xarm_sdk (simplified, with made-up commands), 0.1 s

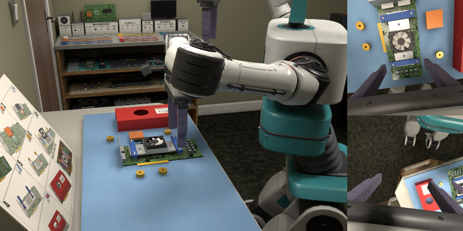R 339 -155 1126, 0 0 -100, 0 100 0, 128. L 365 178 921, 0 0 -100, 46 -89 0, 105. Base. Camera 137 1061 1393, 24 -88 -41, -97 -26 0
right.set_servo_cartesian([338.7, -155.3, 1125.8, -180.0, 0.0, 180.0])
right.set_gripper_position(850)
left.set_servo_cartesian([365.4, 178.2, 921.1, 179.9, 0.0, 27.6])
left.set_gripper_position(697)
base.move(0.0, 0.0, 0.0)

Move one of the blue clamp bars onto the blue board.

right.set_servo_cartesian([338.9, -155.3, 1125.8, -180.0, 0.0, 180.0])
left.set_servo_cartesian([365.5, 178.9, 917.6, 179.8, 0.1, 27.7])
base.move(-0.1, 0.0, 0.0)
